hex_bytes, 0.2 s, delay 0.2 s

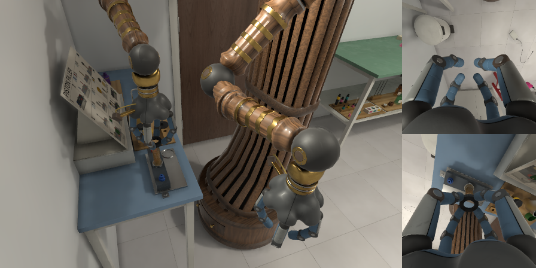R -149 551 642, 0 100 0, 6 0 100, 41, tips 0 -30 178, 30 0 179, 0 30 178, -30 0 179. L 216 590 342, 0 100 2, 49 -2 87, 40, tips 0 30 179, 30 0 179, 0 -30 179, -30 0 179. Base. Camera 1514, 1 63 77, 100 -2 0

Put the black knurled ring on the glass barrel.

8057FE8CC800800800DE3800800800800800800800800800800800800800800800800800800CB4800800800800800800800800800800800800800800800
